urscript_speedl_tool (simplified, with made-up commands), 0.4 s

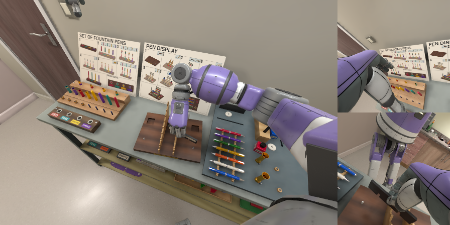R 55 462 285, 10 99 -6, -27 -3 -96, 0, tips 18 40 123, 21 56 126, 8 53 125, -13 48 121. L -226 86 422, 0 100 0, 36 0 -93, 96, tips 15 12 123, 21 -106 124, 4 -106 125, -13 -107 122. Base. Head -21 50. Camera 591, 0 77 64, 100 0 0

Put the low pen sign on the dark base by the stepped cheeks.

right: speedl(in_tool([-0.121, 0.094, 0.084, 0.07, 0.03, -0.62]), a=5)
right: rq_move(254)
right: set_thumb([0.000, 0.000, 0.000])
right: set_index([0.000, 0.000, 0.000])
right: set_middle([0.000, -0.003, -0.002])
right: set_ring([0.002, -0.004, 0.000])
left: speedl(in_tool([0.000, 0.000, 0.000, 0.00, 0.00, 0.00]), a=5)
left: rq_move(0)
left: set_thumb([0.000, 0.000, 0.000])
left: set_index([0.000, 0.000, 0.000])
left: set_middle([0.000, 0.000, 0.000])
left: set_ring([0.000, 0.000, 0.000])
set_base([0.000, 0.000, 0.000])
set_head([0.00, 0.00])
